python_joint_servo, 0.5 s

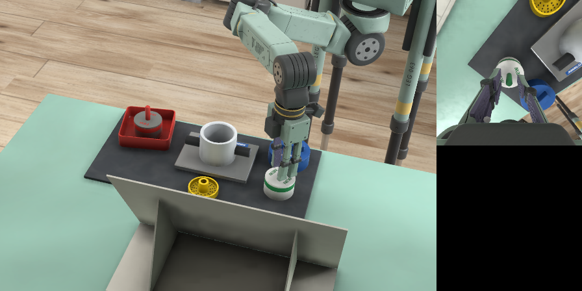R joints 46 111 -81 87 -69 100 -101, 755 14 84, 0 0 -100, -56 -83 0, 32. Torso joints 554. Camera 1892 395 1114, -70 -33 -64, -46 89 4
arm.servo_j([0.797, 1.941, -1.409, 1.527, -1.203, 1.740, -1.759])
arm.gripper.move(0.032)
torso.move(0.554)

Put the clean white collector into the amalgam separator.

arm.servo_j([0.798, 1.940, -1.409, 1.528, -1.204, 1.738, -1.759])
arm.gripper.move(0.000)
